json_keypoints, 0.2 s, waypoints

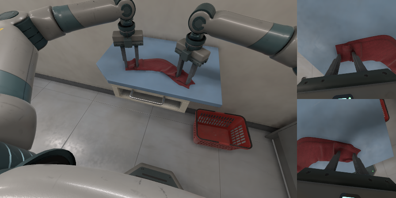R 596 -33 816, 0 1 -100, -58 -81 0, 50. L 629 241 817, -1 0 -100, 32 -95 0, 46. Base. Camera 126 19 1250, 57 15 -81, 25 -97 0
{"right": {"points": [596.6, -33.4, 936.3, 616.5, -4.2, 816.4, 575.8, -61.3, 816.2]}, "left": {"points": [629.2, 241.3, 936.7, 639.1, 209.6, 816.7, 618.0, 272.5, 816.7]}, "base": [0.0, 0.0, 0.000]}

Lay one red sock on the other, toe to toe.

{"right": {"points": [596.7, -33.1, 935.0, 616.6, -3.7, 815.0, 575.8, -61.2, 814.9]}, "left": {"points": [629.6, 240.8, 935.9, 639.5, 209.1, 815.9, 618.3, 272.1, 815.9]}, "base": [0.1, -0.1, 0.000]}
